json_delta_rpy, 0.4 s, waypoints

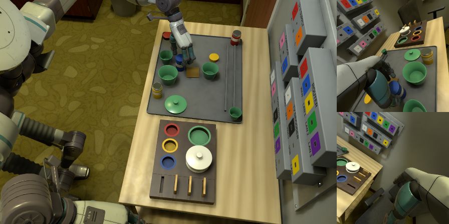R 576 -395 321, 0 0 -100, 100 0 0, 119, tips 21 -14 152, 30 130 154, 6 130 155. L 664 398 87, -1 0 -100, -70 71 0, 56, tips 21 -20 153, 34 -96 154, 9 -96 154. Base. Camera 727 -524 1060, -7 54 -84, 99 12 -1

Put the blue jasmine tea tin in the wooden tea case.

{"right": {"position": {"x": -0.2, "y": 0.1, "z": -0.1}}, "left": {"position": {"x": 0.0, "y": 0.0, "z": -6.0}, "grip": 0.38, "thumb": {"thumb_x": 0.0, "thumb_y": -4.0, "thumb_z": 0.0}, "index": {"index_x": 0.0, "index_y": 6.4, "index_z": 0.0}, "middle": {"middle_x": 0.0, "middle_y": 7.6, "middle_z": 0.0}}, "base": {"forward": 0.0, "left": 0.2, "turn_left": 0.0}}
